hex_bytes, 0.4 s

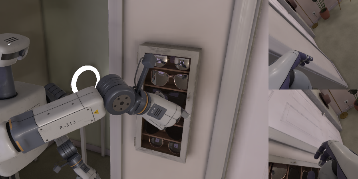R 116 302 638, 31 27 91, 81 43 -40, 19, tips 17 23 106, 17 71 107, 6 44 74, -10 40 66, -22 39 60. L -196 883 887, 0 100 0, -93 0 38, 96, tips 15 12 123, 21 -106 124, 4 -106 125, -13 -107 122, -28 -104 102. Camera 1867, 1 38 92, 100 -3 0

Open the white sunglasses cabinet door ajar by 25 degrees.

86B920A368B1A888AECC2800800800800800800800800800800800800800800800800800800800800800000800800800800800800800800800800800800800800800
